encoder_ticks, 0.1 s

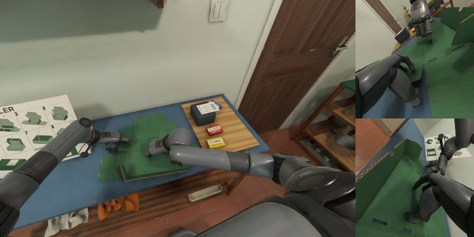R joints 17 44 -53 111 30 -43 -12, 503 -75 799, 29 -9 -95, 37 93 3, 44, tips 17 5 122, 27 87 122, 6 44 75, -13 40 67. L joints 48 32 -52 59 104 -57 -74, 616 93 786, 2 -16 -99, -9 98 -16, 29, tips 17 -15 108, 27 -78 109, 6 -44 75, -13 -40 67. Torso joints 693. Base. Camera 121 -29 1448, 64 -25 -73, -37 -93 0
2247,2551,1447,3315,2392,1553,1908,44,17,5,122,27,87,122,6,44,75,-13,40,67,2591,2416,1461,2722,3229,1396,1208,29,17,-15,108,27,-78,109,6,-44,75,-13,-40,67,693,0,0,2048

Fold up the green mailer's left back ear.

2241,2544,1442,3294,2393,1570,1903,29,24,10,122,26,83,123,6,44,75,-13,40,67,2593,2403,1453,2734,3214,1409,1234,28,18,-15,107,27,-78,110,6,-44,75,-13,-40,67,692,0,0,2048
